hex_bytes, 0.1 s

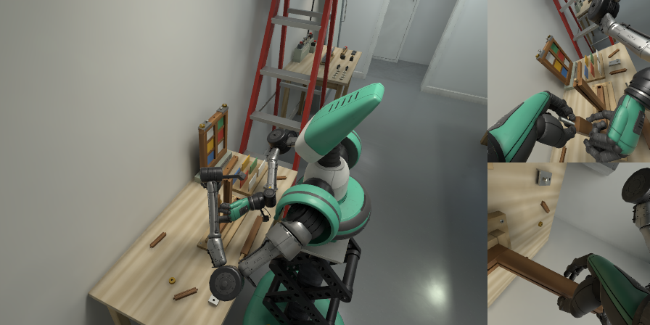R -60 947 873, -88 25 40, -41 -1 -91, 38, tips 15 20 124, 24 73 125, 7 73 125, -10 40 64, -22 39 59. L -67 856 875, -1 100 2, 11 2 -99, 5, tips 14 -36 124, 23 -58 124, 6 -54 123, -10 -40 64, -21 -39 57. Base. Camera 1158, 3 62 78, 100 -5 0

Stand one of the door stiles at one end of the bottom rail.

80080080080080080099E8008008008008008008008008008008008008008008007FB7FA7DA800800800FFF7F98178048007E48028007EF7FD8008017F37FC7FF7EF800800800
